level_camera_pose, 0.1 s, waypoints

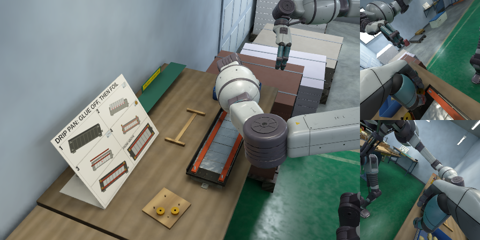R 453 772 1332, -6 96 -27, -22 -28 -93, 35, tips 21 31 153, 29 85 155, 6 86 155. L 284 870 1168, 0 100 0, -72 0 -70, 16, tips 22 -38 153, 31 -76 155, 6 -73 155. Base. Camera 962, 0 64 77, 100 0 0
R613693583494596473478472407035t500500500i500500500m500500500 L571718542500600500428500430016t500500500i500500500m500500500 B500500500

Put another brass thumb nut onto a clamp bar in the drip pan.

R613693583494596473477472407034t500501500 L576720538500600500428500430001t501482495i499514495m500506498
